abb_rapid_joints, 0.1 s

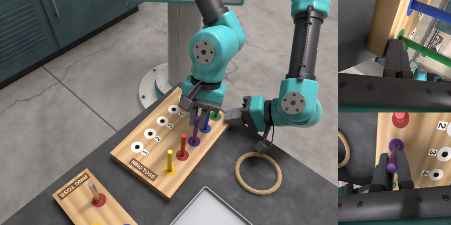R joints -23 70 69 -48 43 -108, 807 49 116, 34 -9 -94, -27 -96 0, 11. L joints 6 73 50 37 79 -33, 738 146 44, -20 -84 -50, -12 -48 87, 0. Camera 1226 4 691, -60 -4 -80, -7 100 0
T_ROB_R: MoveAbsJ [-23.3,69.6,68.9,-48.2,42.6,-108.0], vmax, fine, tool0;
T_ROB_R: g_MoveTo 11.4;
T_ROB_L: MoveAbsJ [6.4,73.1,50.4,37.2,78.9,-32.7], vmax, fine, tool0;
T_ROB_L: g_MoveTo 0.0;

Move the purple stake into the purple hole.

T_ROB_R: MoveAbsJ [-23.0,70.4,69.1,-49.1,41.8,-107.2], vmax, fine, tool0;
T_ROB_R: g_MoveTo 0.4;
T_ROB_L: MoveAbsJ [6.4,73.5,50.5,36.7,78.1,-32.9], vmax, fine, tool0;
T_ROB_L: g_MoveTo 0.3;
